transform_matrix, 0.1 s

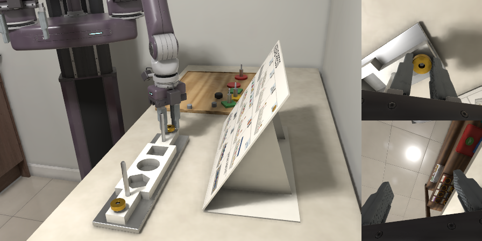R 332 -110 310, 0 0 -100, 0 100 0, 94. L 499 247 54, 0 0 -100, -33 94 0, 28. Base. Camera 1341 115 465, -89 17 -42, 22 97 -6
right matrix: -1.000 0.000 -0.002 0.332 0.000 1.000 -0.001 -0.110 0.002 -0.001 -1.000 0.310; gripper: 0.094
left matrix: -0.944 -0.331 -0.001 0.499 -0.331 0.944 -0.003 0.247 0.002 -0.003 -1.000 0.054; gripper: 0.028
base: 0.000 0.000 0.000

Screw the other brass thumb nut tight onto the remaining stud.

right matrix: -1.000 0.000 -0.001 0.332 0.000 1.000 -0.002 -0.110 0.001 -0.002 -1.000 0.310
left matrix: -0.987 0.159 -0.001 0.499 0.159 0.987 -0.012 0.247 -0.001 -0.012 -1.000 0.053; gripper: 0.000
